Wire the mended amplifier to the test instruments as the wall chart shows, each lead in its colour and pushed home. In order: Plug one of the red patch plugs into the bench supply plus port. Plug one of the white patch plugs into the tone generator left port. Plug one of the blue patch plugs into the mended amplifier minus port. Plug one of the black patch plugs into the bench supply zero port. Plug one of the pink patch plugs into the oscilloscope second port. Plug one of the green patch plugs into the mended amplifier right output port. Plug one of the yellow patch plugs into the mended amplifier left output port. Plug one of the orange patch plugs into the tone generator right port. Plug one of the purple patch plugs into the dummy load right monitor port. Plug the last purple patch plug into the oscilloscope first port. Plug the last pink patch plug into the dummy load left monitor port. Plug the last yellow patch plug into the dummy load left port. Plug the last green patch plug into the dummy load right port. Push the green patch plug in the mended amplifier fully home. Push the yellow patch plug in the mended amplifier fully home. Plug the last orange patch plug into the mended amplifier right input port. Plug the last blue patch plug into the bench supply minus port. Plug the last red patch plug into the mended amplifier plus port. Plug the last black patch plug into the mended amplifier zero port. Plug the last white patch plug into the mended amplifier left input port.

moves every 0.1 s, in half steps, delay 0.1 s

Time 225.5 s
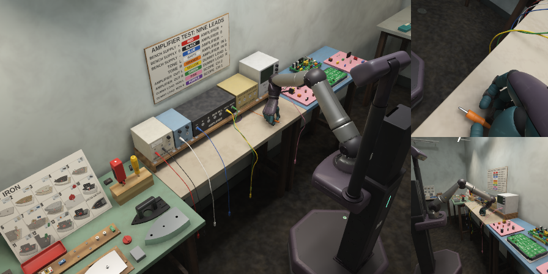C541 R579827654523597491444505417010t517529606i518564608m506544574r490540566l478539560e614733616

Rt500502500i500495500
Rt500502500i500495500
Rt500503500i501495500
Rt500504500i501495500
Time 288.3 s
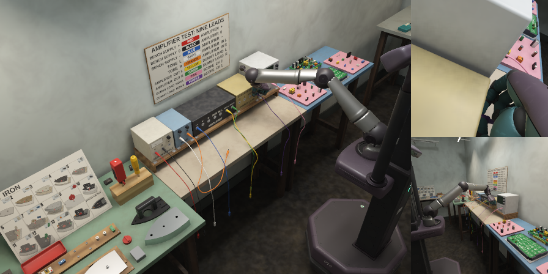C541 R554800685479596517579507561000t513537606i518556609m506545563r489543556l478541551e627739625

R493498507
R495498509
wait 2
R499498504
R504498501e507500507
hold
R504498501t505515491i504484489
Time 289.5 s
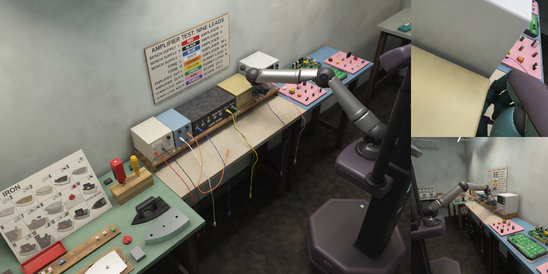C541 R555800685479596517578507562000t513536606i518555609m506545563r489543556l478541551e628739626

Rt502492501i499509499m500499505r500498503l501499504
Rt503492501i499506499m500498507r500499503l501499503
Rt504499500i500502499m500499507r500498506l501498506
R504496498t502503500m500500506r500499503l500499503
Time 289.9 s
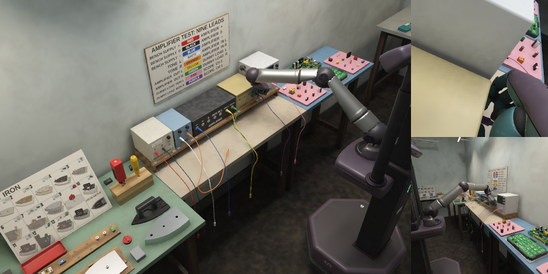C541 R555800686479596516578507562011t515527607i518564608m506544568r490542559l478540553e628739626

R512492486l500500503
R523484475r500500502l501500502
R536474463l501499502
R542468454502498502500m500500501r500500502l501500502
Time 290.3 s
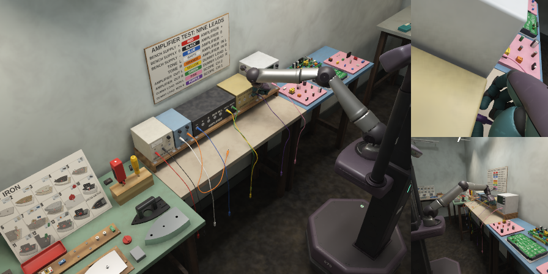C541 R556799683479596517578507562008t517530607i518564608m506543573r490541563l478539558e631735625

R550460447502496504500r500500502
R553456443504494503500l500500501
R543464456
Rt501500500r500499501
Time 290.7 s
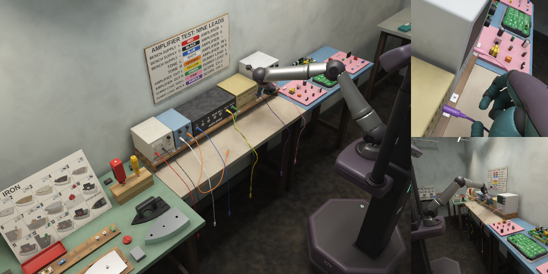C541 R563793676476596518577507564008t517531607i518564608m507543574r490541565l479539560e640724621

hold
hold
hold
hold
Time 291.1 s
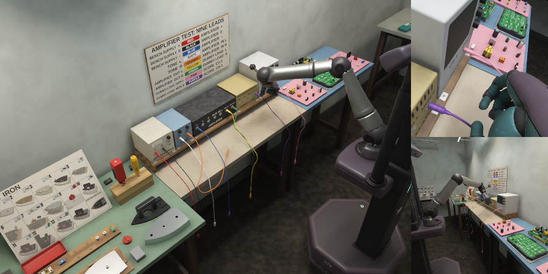C541 R565791673476595518576507564008t518531607i518564608m507543574r490540566l478539560e641722620

hold
hold
R502496500
hold
R502496500
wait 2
R520470481e523482493
R536442463
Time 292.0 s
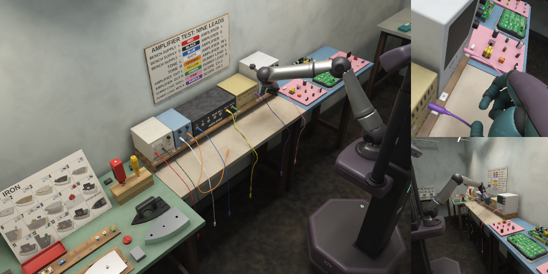C541 R566791673476595518576507564008t518531607i518564608m507543574r490540566l478539560e642722620

R550416447500500502500
R556408438
R556408436
R556408436
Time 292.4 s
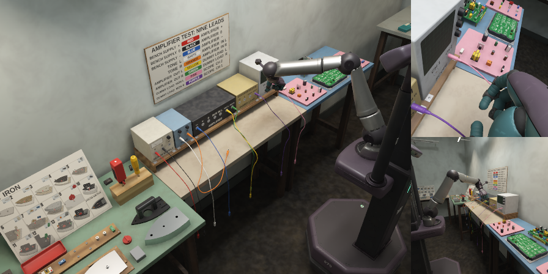C541 R572779666475595518576507564008t518531607i518564608m507543574r490540566l478539560e648715615

R556408438
R555412440
R541434456e541474462
R525462475
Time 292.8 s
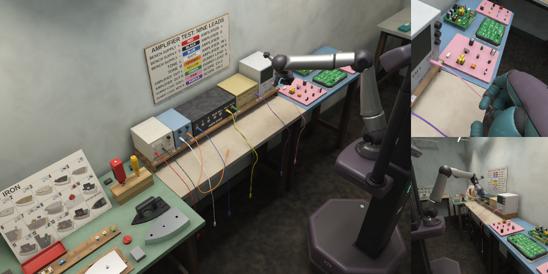C541 R581764655475595518576507564008t518531607i518564608m507543574r490540566l478539560e660706604

hold
hold
hold
hold
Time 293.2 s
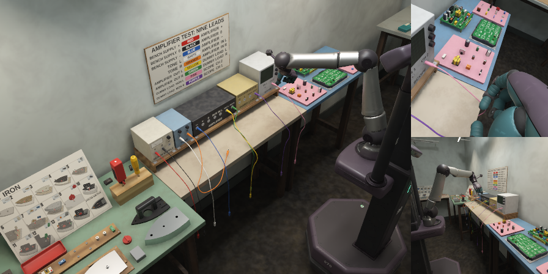C541 R582762654476595518576507564008t518531607i518564608m507543574r490540566l478539560e661706603

hold
R504506499e500508500
R504518499e500520500
R504536499e500538500
R502552500e500550500
R502566500e498558502
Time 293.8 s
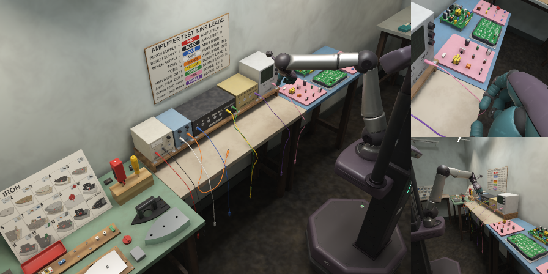C541 R582766654476595518576507564008t518531607i518564608m507543574r490540566l478539560e661710603

R502568500e498560502
R502564500e500560502
R504558499e500558500
R504556499e500558500
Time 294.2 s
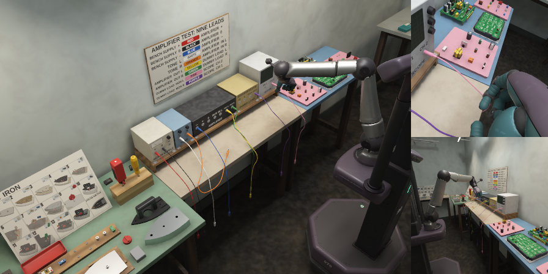C541 R582775654476595518576507564008t518531607i518564608m507543574r490540566l478539560e661717603

R504556499e500558500
R502558500e500558500
R502556500e500558500
R502556500e500558500
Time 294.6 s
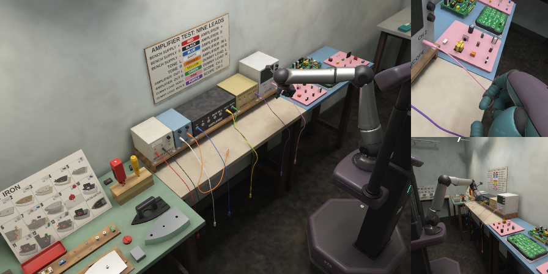C541 R582784654476595518576507564008t518531607i518564608m507543574r490540566l478539560e661726603

R504554499e500558500
R504544499e500558500
R504530499e500546500
hold
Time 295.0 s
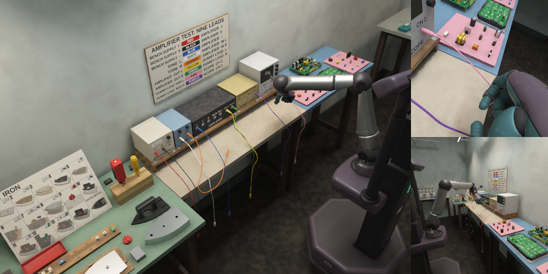C541 R582793654476595518576507564008t518531607i518564608m507543574r490540566l478539560e661735603

hold
hold
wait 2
R502500500e497496490
Re493494479
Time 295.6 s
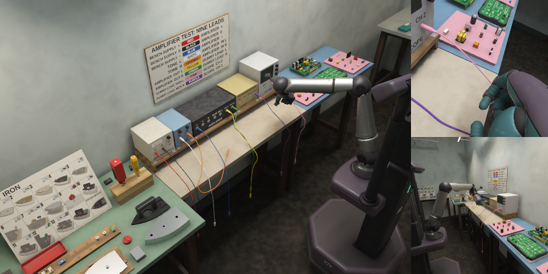C541 R583795654476595518576507564008t518531607i518564608m507543574r490540566l478539560e661739603

Re490492471
Re490494471
hold
hold
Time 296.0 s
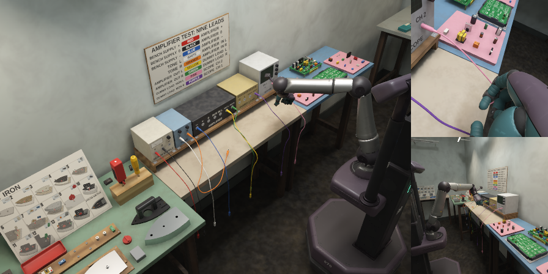C541 R582795654476595518576507564008t518531607i518564608m507543574r490540566l478539560e660738600

hold
hold
hold
R514498486498490488500t499493500i499506500
R527498472495482474500
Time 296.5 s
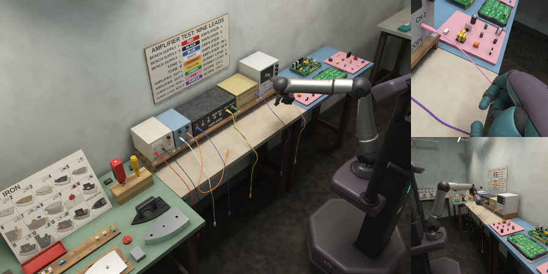C541 R582795654476595518576507564008t518531607i518564608m507543574r490540566l478539560e659737598

R537498461493474465500
R541498456491472459500
R543498456491472459500
R542498454491472459500
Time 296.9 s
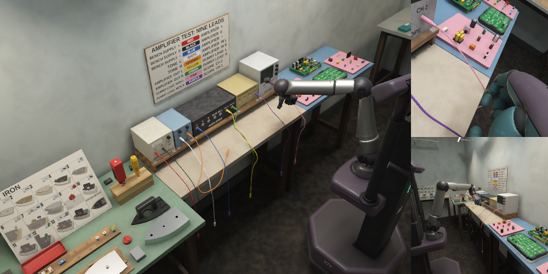C541 R587795649489598513569498572018t517524607i517570608m507543574r490540566l478539560e661736596

R543504456493472459500
R539512459495472458500
R536526463496472456500
R532540466498472456500
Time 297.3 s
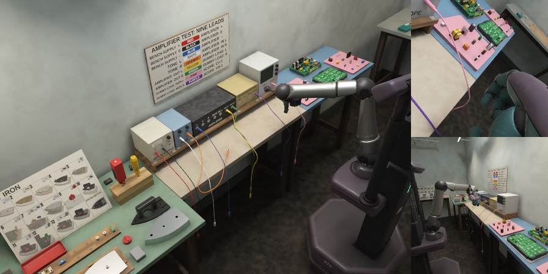C541 R594795642510599509555487582018t517524607i517570608m507543574r490540566l478539560e662736594

R526554470500472456500
R525566473503472457500
R523574475504472457500
R523580475504472457500
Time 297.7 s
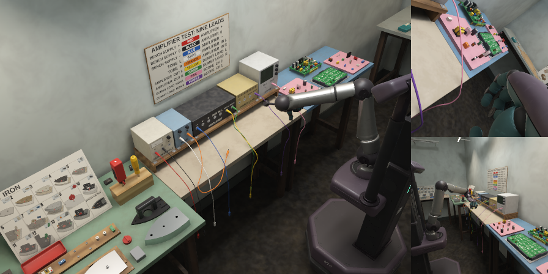C541 R600804637534593513535475590018t517524607i517570608m507543574r490540566l478539560e659736594

R521582475504472457500
R521582477504472457500
R521582477505472459500
R521582477505472459500e445528525
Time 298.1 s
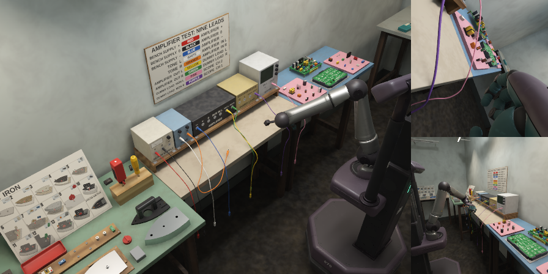C541 R604817634552582522514466593018t517524607i517570608m507543574r490540566l478539560e652739597

R523582477505472459500e440530520
R521584477505472459500e434532507
R519588479505470459500e427536499
R516594482505468461500e420542490
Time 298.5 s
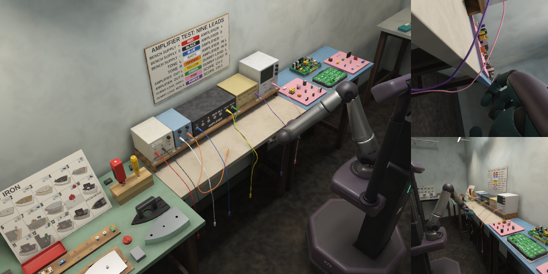C541 R607828631563570532494463593018t517524607i517570608m507543574r490540566l478539560e645743599

R511604489506466465500e412550487
R505612493506462467500
R502618498506460469500
R500622502506460469500
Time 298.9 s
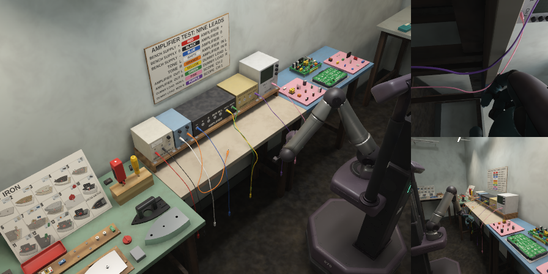C541 R609843629570555546471464588018t517524607i517570608m507543574r490540566l478539560e631750597

R498622502506458471500
R498624502504458471500e405606502
R498624502504458471500e411614499
R498624502504458471500e417620495
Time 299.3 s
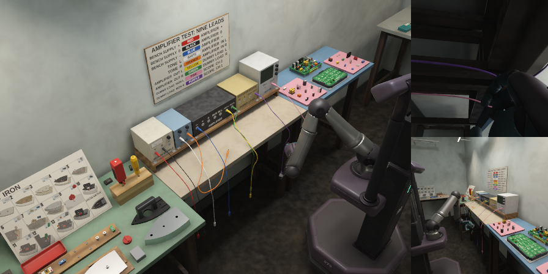C541 R608861630566542563446468578018t517524607i517570608m507543574r490540566l478539560e616764597

R490624501505458473500e424624486
R482620498503458473500e433622479
R467618492501458474500e444616471
R450614486499458474500e453608468
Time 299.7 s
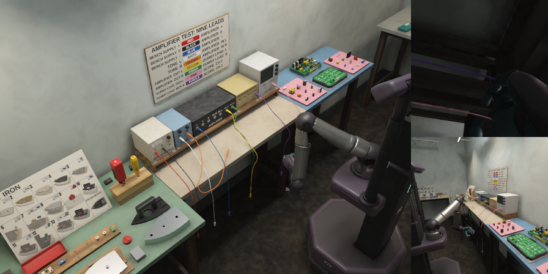C541 R606880631556530577426476563018t517524607i517570608m507543574r490540566l478539560e603783596

R433610481497458474500e463600464
R420606476495460474500
R412604473495460474500
R414598473495462476500
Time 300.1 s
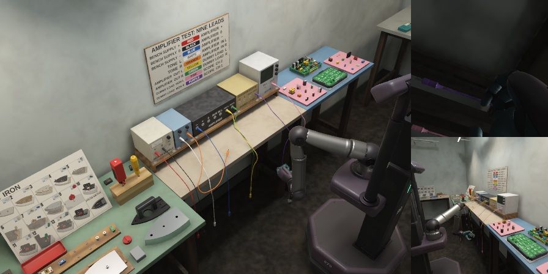C541 R596898629541524588411488545018t517524607i517570608m507543574r490540566l478539560e597800590

R437572480496470482500
R464540489
hold
hold
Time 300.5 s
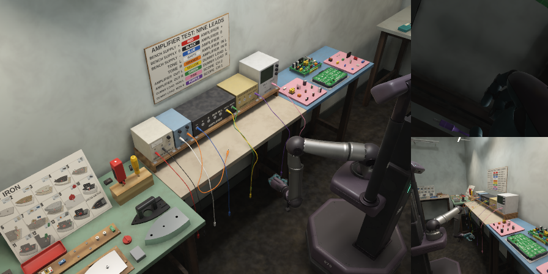C541 R584910626529521593404500530018t517524607i517570608m507543574r490540566l478539560e594809585

hold
hold
R514502518500488502500
R527506539501478504500
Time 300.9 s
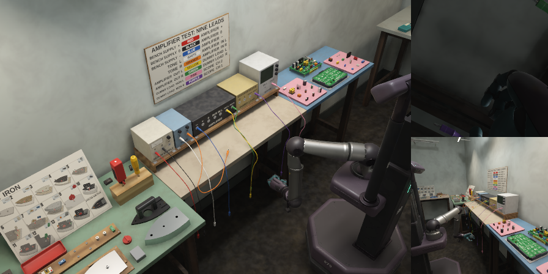C541 R584911626527522594404500528018t517524607i517570608m507543574r490540566l478539560e594810585

R537510556501468504500e501518520
R542512563501464504500
R545512565501462504500
R542514561499464504500
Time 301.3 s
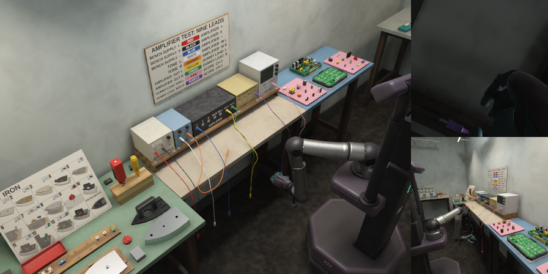C541 R589913636509522597400498509018t517524607i517570608m507543574r490540566l478539560e594813588

R532510544499472504500
hold
hold
hold
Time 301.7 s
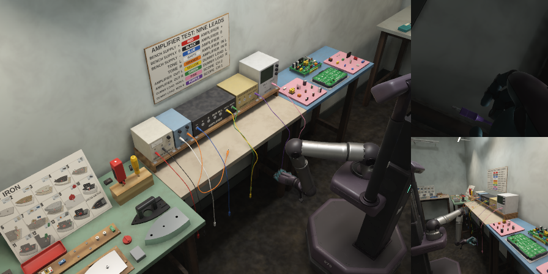C541 R592914641497522597400496498018t517524607i517570608m507543574r490540566l478539560e594817590

hold
hold
R500504498512500498500t500502499i500498499
R498508498522502497500t501505498i501496498m500500498r500500498l501500498
R496510502524502499500t500501500i500499500m499500500r501500500l501500500
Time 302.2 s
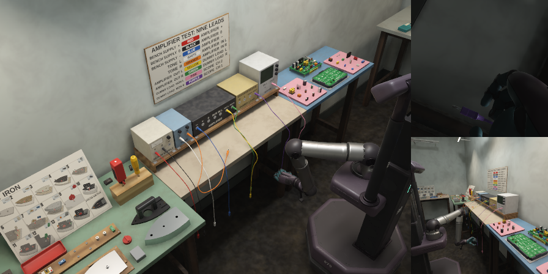C541 R592914641496521598400496497017t517524607i517569608m507543574r490540566l478539560e594818590

R497508510518502500500t500503499i500497499m500500499r500500499l500500499
R498504518510500501500t500502501i500498501m500500501r500500501l500500501
R501502520t500501500i500498500
R500500518t500500501i500500501
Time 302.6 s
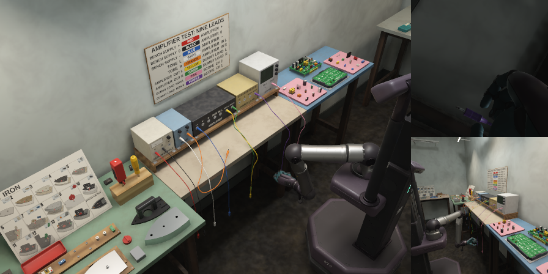C541 R591916642497511599400497498011t517528606i517566607m506543573r490540565l479539559e594824588

R501500510502500500500t500502499i500497499m500500499l500500499
Rt500501500i500500501m500500501l500501500
Rm500500501
Rt500499501l500500501
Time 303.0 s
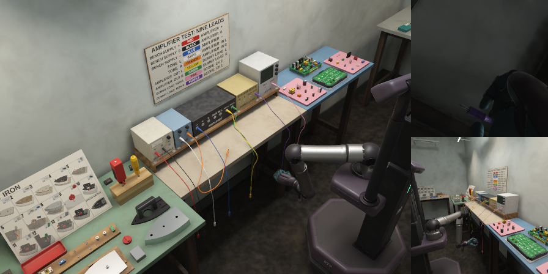C541 R591916645497510600400497497010t517529606i518565608m506543574r490540566l478539559e594825589

Rt500504501i500495500
Rt500505500
Ri501494500
Ri501494500
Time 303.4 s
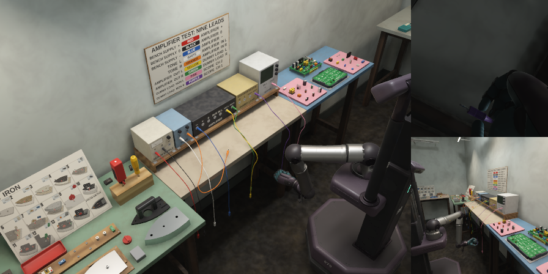C541 R591916645497509600400497497003t517533606i518560608m506543575r490540566l478539560e594825589

Ri501494500
Rt500501500i500494499
Rt500500499i500498498m500500499l501500499
Rt501504497i501496496m500500497r500501498l501500498
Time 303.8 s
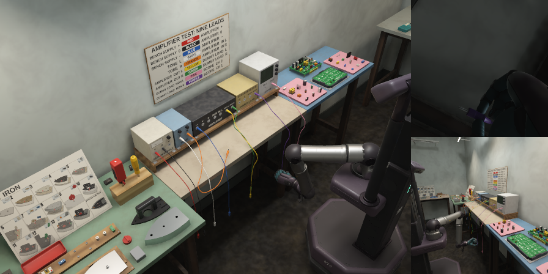C541 R591916645497509600400497497001t517533607i518556609m506543574r490540566l478539560e594825589

Rt501507496i501494495r500500497l501500497
Rm500500497r500500497
Rt501507497i501492497m500500497r500500497l501500497
Rm500500497r500500497
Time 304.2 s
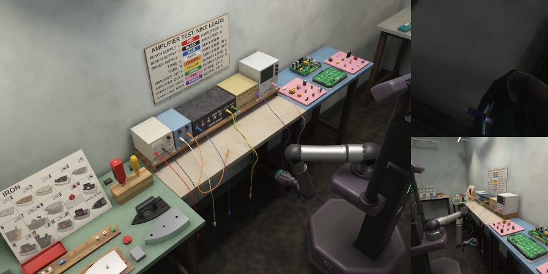C541 R591916645497509600400497497000t517535605i519555607m506543571r490540563l479539557e594825589

Rt501507497m500500497r500500497l500500498
Rm500500497r500500497l500500498
hold
Ri502492495m500500497r500501498l500501498
